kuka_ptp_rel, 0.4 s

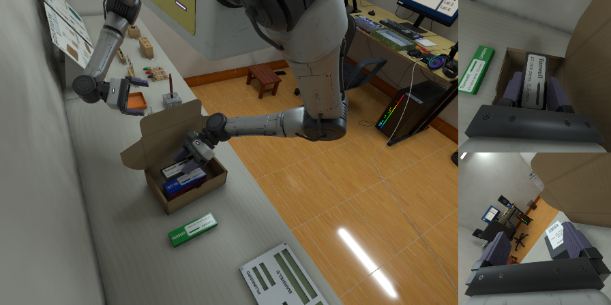R joints -9 45 -42 99 107 -100 94, 98 -220 993, -82 57 -9, 52 65 -56, 94. L joints -40 9 -49 93 85 51 100, 84 28 889, 82 2 -57, 2 -100 0, 45. Torso joints 605. Base. Camera 318 484 1539, -46 -48 -75, -80 58 12

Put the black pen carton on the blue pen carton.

L: PTP_REL {A1 0.75, A2 -0.29, A3 -0.01, A4 -2.08, A5 -0.47, A6 0.07, A7 1.48}
L: GRIP(36.7)
